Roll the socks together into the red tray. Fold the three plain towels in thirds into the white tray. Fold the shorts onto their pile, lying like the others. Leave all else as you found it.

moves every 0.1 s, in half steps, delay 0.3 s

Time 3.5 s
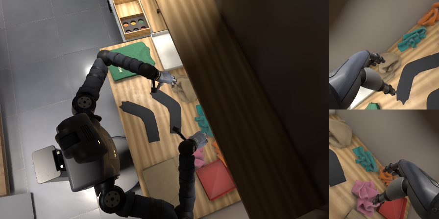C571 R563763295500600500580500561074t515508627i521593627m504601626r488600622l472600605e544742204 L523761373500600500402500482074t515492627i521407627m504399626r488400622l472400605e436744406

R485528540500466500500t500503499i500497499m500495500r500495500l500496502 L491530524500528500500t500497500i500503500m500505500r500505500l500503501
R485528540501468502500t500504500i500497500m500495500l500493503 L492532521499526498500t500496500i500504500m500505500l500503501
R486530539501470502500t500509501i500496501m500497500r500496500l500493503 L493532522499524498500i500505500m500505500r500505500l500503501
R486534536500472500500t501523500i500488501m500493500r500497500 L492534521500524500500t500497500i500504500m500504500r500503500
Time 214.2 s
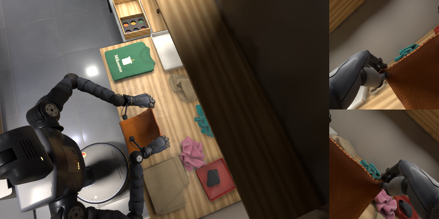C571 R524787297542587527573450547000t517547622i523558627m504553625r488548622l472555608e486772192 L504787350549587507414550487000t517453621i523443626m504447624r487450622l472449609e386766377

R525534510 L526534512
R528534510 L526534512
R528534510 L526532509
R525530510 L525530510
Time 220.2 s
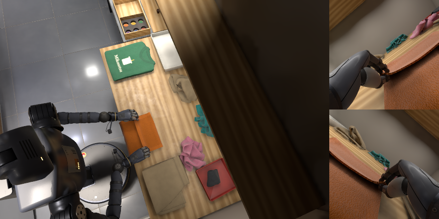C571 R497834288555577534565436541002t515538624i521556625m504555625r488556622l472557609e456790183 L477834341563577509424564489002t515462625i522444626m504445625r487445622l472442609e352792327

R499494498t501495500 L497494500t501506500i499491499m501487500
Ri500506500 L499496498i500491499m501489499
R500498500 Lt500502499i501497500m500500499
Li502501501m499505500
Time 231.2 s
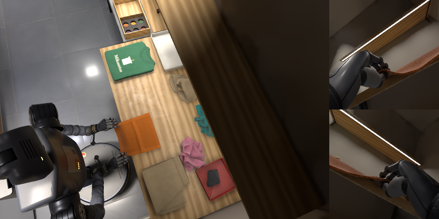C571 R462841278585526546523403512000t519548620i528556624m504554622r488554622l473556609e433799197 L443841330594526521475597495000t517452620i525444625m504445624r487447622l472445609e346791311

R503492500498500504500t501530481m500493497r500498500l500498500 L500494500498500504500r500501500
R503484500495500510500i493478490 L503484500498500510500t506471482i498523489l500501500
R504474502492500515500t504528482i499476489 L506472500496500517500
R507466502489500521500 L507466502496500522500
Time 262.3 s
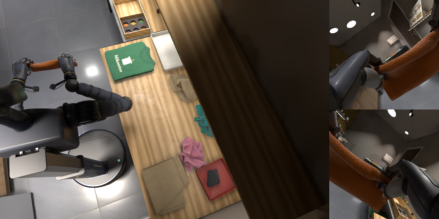C571 R371763414473570566473429565003t524541622i524562626m505557625r487552622l473554609e463784352 L324764404497571571503571429000t511454621i520439626m504438626r487445622l472445609e305798292

B564500499
B558500499
B551500499
L500498494 B544500500
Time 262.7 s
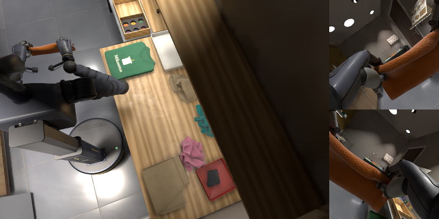C571 R363764443473571566473429565003t524541622i524562626m505557625r487552622l473554609e456784380 L317764433497571571503571429000t511454621i520439626m504438626r487445622l472445609e297798320

B536500500
B526500500
B515500500
R502496493500500500500 B505500499
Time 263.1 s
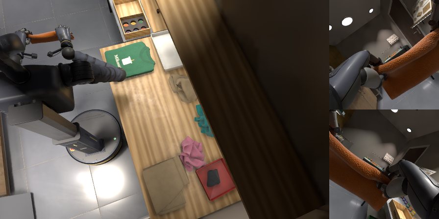C571 R358764463473571566473429565003t524541622i524562626m505557625r487552622l473554609e450784402 L312764454497571570503571429000t511454621i520439626m504438626r487445622l472445609e292798342

B501500495
B503500488
B506500479
R501502507 B508500471
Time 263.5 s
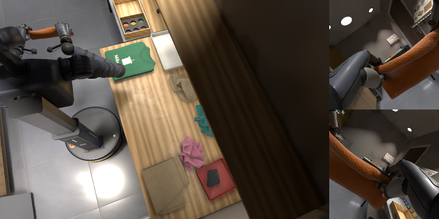C571 R357764469474571565473429566003t524541622i524562626m505557625r487552622l473554609e448784409 L310764459497571570503571429000t511454621i520439626m504438626r487445622l472445609e290798350

R502502506 L501502504 B509500464
B511500457
L502498499 B513499450
B515499443
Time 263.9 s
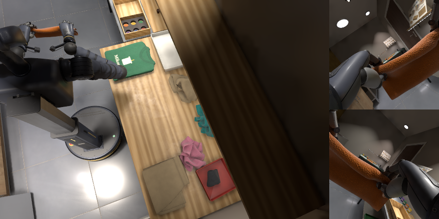C571 R365764471478571567478429567003t524541622i524562626m505557625r487552622l473554609e451784406 L318764465502571571498571429000t511454621i520439626m504439626r487445622l472445609e290798356

R503502503 B516499439
L501500502 B518499434
B519499429
R503498497500502500500 B520499424
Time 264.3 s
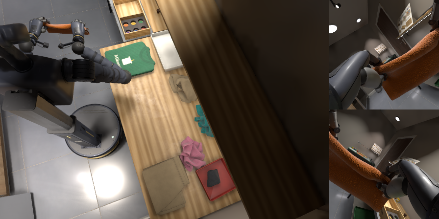C571 R384763475489571570489429570003t523541622i524562626m505557625r487552622l473554609e459784398 L337764476513571569487571430000t511454621i520439626m504439626r487446622l472445609e292798372

L502500499 B521498421
B522498419
B522498418
L500500500500502500500 B522498417
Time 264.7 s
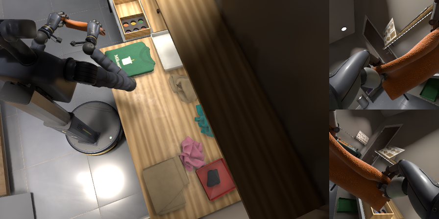C571 R412763476505571571504429571004t523541623i524562626m505558625r487552622l473554609e467784385 L365764487528571565472571435001t512454621i520439626m504439626r487446622l472445609e299798395

B522498416
B522498417
B522498418
Rt500535479 B521498420
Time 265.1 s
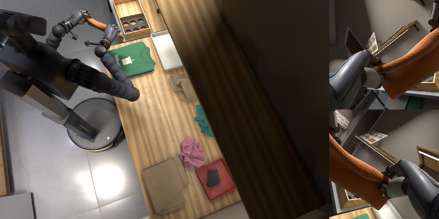C571 R442763470522571567522429567004t521541623i525562626m505559626r487552622l473554609e473784368 L400764492544571556457571444001t512454621i520439626m504439626r487446622l472445609e312798419

B521498423
B520498427
Ll500501500 B519498431
B517498435
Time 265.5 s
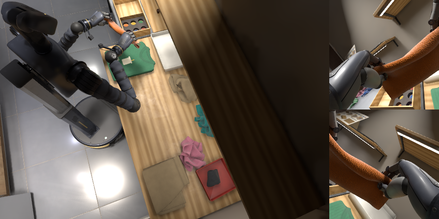C571 R470764456538571560538429560004t520541623i525562626m505559626r487552622l473554609e475784350 L435764488556571543444571456001t512454621i520439626m504439626r487446622l472445609e332798439

B516498440
R497500500 B514499447
B512499453
B511499459
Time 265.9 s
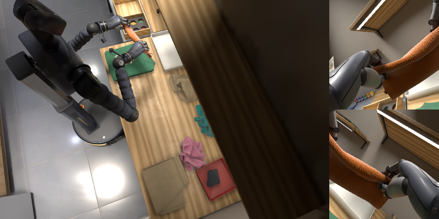C571 R490763440549571551549429551004t520541623i525562626m505560626r487552622l473554609e473784334 L462764479563571531436571469001t513454621i520438626m504439626r487447622l472446609e352798452

B509499465
L498498501 B507499473
L497498503500498500500 B505499480
R498498501 B503499488
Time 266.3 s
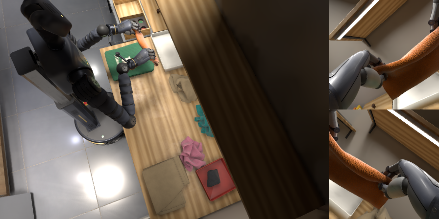C571 R501764427556571543556429544004t519541622i525562626m505560626r487553622l473554609e470784324 L479764469567571522433571478001t513454621i520438626m504439626r487447622l472446609e367798459

hold
hold
B500500500
hold
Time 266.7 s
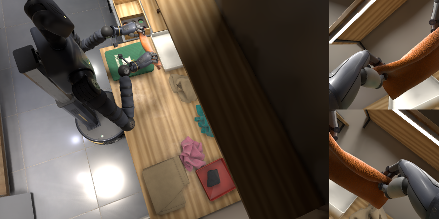C571 R505764422558571541558429541004t519541622i525562626m505560626r487553622l473554609e468784320 L485764466568571519432570481001t513454621i520438627m504439626r488447622l472446609e374798460

hold
R500500500
hold
hold
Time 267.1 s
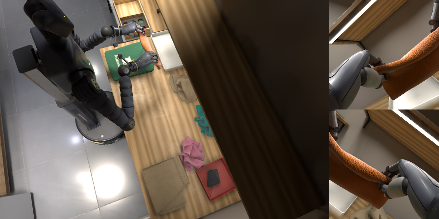C571 R505763422558571541558429541004t519541622i525562626m505560626r487553622l473554609e468784321 L485764466568571519432571481001t513454621i520438627m504439626r487447622l472446609e374798460

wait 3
L500502500
R500508500e500510500 L500510500e500510500
R500524500e500524500 L500522500e501524502
R500538500e499536498 L500536500e500536500
R500548500e496542495 L500548500e493540498
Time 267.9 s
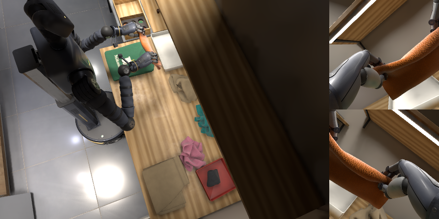C571 R505764422558571541558429541004t519541622i525562626m505560626r487553622l473554609e468784321 L485764466568571519432571481001t513454621i520438627m504439626r487447622l472446609e374798460

R500552500e495544494 L500552500e492542497
R499546498e497542497 L498546501e496542498
R500538500e500542500 L498540501e500542500
R502538499e501542502 L500538500e501542502
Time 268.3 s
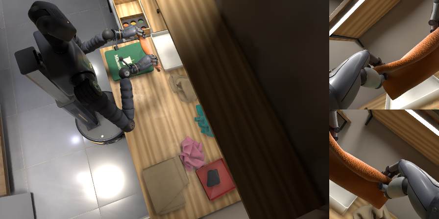C571 R505771422558571541558429541004t519541622i525562626m505560626r487553622l473554609e468791320 L485771466568571519432571481001t513454621i520438627m504439626r488447622l472446609e373805460

R502542499e500542500 L500542500e501542502
R500542500e499542498 L500542500e500542500
R500538500e501540502 L500540500e500540500
R500538500e500540500 L500538500e501540502
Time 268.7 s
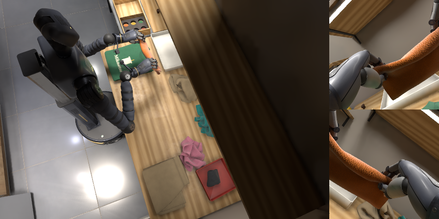C571 R505782422558571540558429541004t519541622i525562626m505560626r487553622l473554609e467800320 L485782466568571519432571481001t513454621i520438627m504439626r488447622l472446609e373814460

R500540500e500540500 L498538501e501540502
R500534500e504540502 L498534501e504540502
R499520498e508534506 L500522500e511536504
R499508498 L500508500
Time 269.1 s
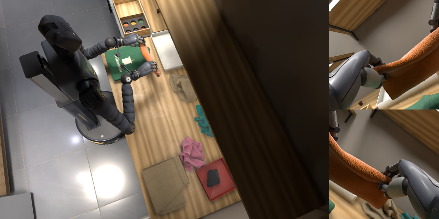C571 R505790422558571541558429541004t519541622i525562626m505560626r487553622l473554609e467809320 L485790466568571519432571481001t513454621i520438627m504439626r488447622l472446609e373823460

hold
hold
hold
hold
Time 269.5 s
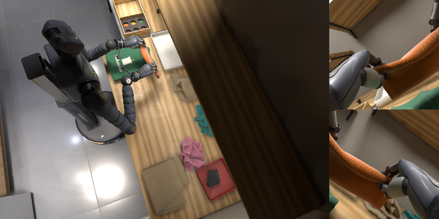C571 R505795422558571540558429541004t519541622i525562626m505560626r487553622l473554609e468816321 L485795466568571519432570481001t513454621i520438627m504439626r488447622l472446609e375830460

hold
R505500509 L505500509
R511500519 L511500519
R520500533 L522500534500502500500
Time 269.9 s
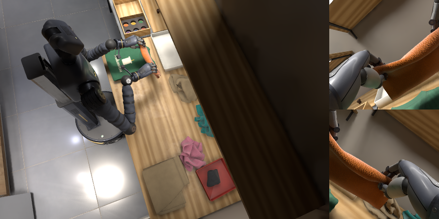C571 R505795422558571541558429541004t519541622i525562626m505560626r487553622l473554609e468815321 L485795466568571519432571481001t513454621i520438627m504439626r488447622l472446609e374829460

R527500543498502501500 L530502543
R532500549 L536500551498502501500
R535498552501504502500 L537498555500502503500
R536498551e520494554 L540498555501504502500
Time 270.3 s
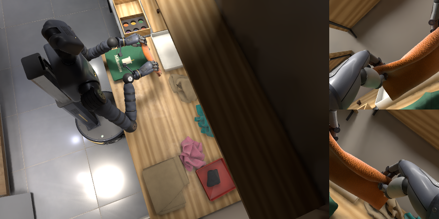C571 R508795427558571540558430541004t519541622i525562626m505560626r487553622l473554609e469816325 L488795471568571519432570481001t513454621i520438627m504439626r488447622l472446609e376828464

R536500551498502501500 L542498554500504500500
R538500549498502501500 L542500551
R539500548 L543500550498502501500
R541498547500502500500 L542498548
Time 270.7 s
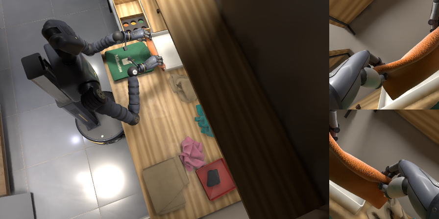C571 R514795437558571539560430540004t519541622i525562626m505560626r487553622l473554609e473816337 L495795481567572517430569482001t513454621i520438627m504439626r488447622l472446609e382824475

R542500545498504501500 L544498547500504500500
R542500543e518482542 L545500546
R544498541500502500500e519478537 L547500544500502500500
R546498540501502502500e517478538 L548500540500502503500
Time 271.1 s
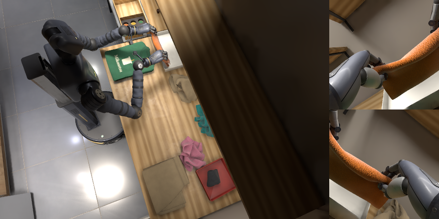C571 R524795449558573537561431539005t519541623i525562626m505560626r487553622l473554609e476814348 L506795493567573515429569483001t513454621i520438627m504439626r488447622l472446609e388820483

R547500539500502503500 L548500540
R549504537 L551504540500502503500
R551508537498502501500 L554506540
R553514539500502503500 L554512540
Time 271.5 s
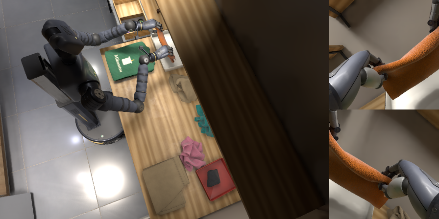C571 R534795458558573536562432539005t519541623i525562626m505560626r487553622l473554609e480809357 L516795503566574514428568485001t513454621i520438627m504439626r488447622l472446609e395813490

R553516539500502503500 L555516539500502503500
R553522536 L554522538
R552524532498500501500 L553524536500500503500
R549528529497502503500e511470533 L550528530500500503500
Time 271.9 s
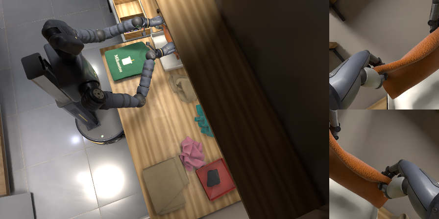C571 R545797467557575534564434539005t519541623i525562626m505560626r487553622l473554609e482805366 L528797511565575513427567485001t513454621i520438627m504439626r488447622l472446609e403807494

R548530524498502504500t502536479 L549528526500500503500
R544536520498502504500 L545536521500500506500
R543544516495500507500 L541542517498500507500
R532550512495500510500i495473488 L532548512498500510500
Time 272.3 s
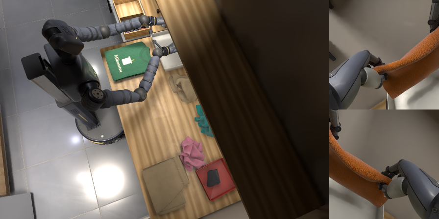C571 R556803474556576533566435539005t519541623i525562626m505560626r487553622l473554609e484799374 L539803519563576512425564486001t513454621i520438626m504439626r488447622l472446609e413799496

R519554507495500510500e504480520 L519554510499500511500t507468481
R495554497494500511500e507492499 L494552500498500513500
R474548485492500512500i498472488e501512483 L471548488498500515500
R457548479492502515500e493528477 L456546483498500515500
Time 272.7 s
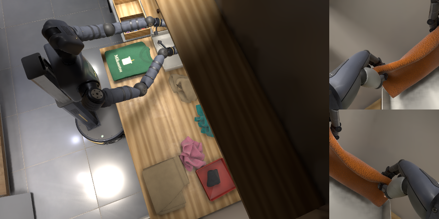C571 R563813478551580530569441541005t518541623i523562626m505560626r487553622l473554609e485793381 L547813522558580511421559485001t513455621i520438626m504439626r488447622l472446609e422791495

R453544480493502514500e490530477 L453544483498500515500
R457542482492500512500 L457542484498500515500
R464538483492500512500l500499500 L461538486498500513500
R475528487495500510500 L471528488498500510500
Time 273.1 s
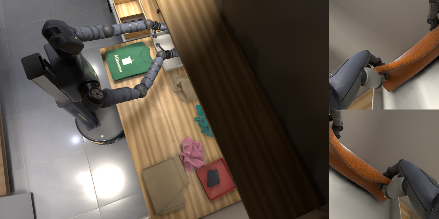C571 R558822476545586526574448543005t517540623i520561626m505559626r487553622l473554609e485795379 L542822520551586509416552485001t513455621i520438627m504439626r488447622l472446609e420794494

R484520490497500505500 L481518493
R490510495 L490508498500500503500m500514494
R497504497498500501500m500486494
Rt504538478 Lm501514493
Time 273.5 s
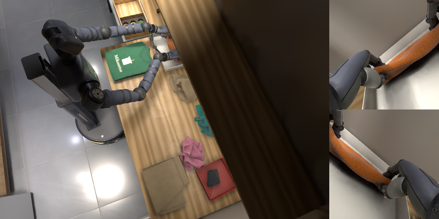C571 R550831472537590522578457546005t517540623i520561626m505559626r487553622l473553609e483800375 L533831516542590508411543484001t513455621i520438626m504439626r488447622l472446609e413799495

R502498499 L498500501r500501500
Rr500498500
R497502497 L494504500
R493508495 L490508498500500503500
R489510494498502501500 L487510498
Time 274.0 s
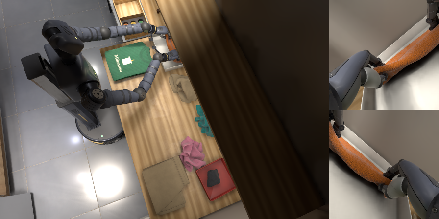C571 R549832472536591522578458546005t517539623i520561626m504558626r487553622l473553609e482801375 L533832516542591507411542484001t513455621i520438626m504439626r487447622l472446609e413800495

R489508494 L489508496
R492510494500500503500 L489510496
R492512494 L489510496
L493506498500498503500
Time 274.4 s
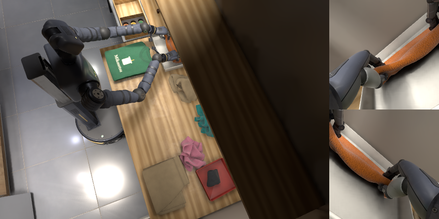C571 R548833472536591521578458546005t517539623i520561626m504558626r487552622l473553609e482802374 L531833516541591507410541484001t513455621i520438626m504439626r487447622l472446609e411801495

hold
Ri500473488 L498500501500500500500
hold
hold
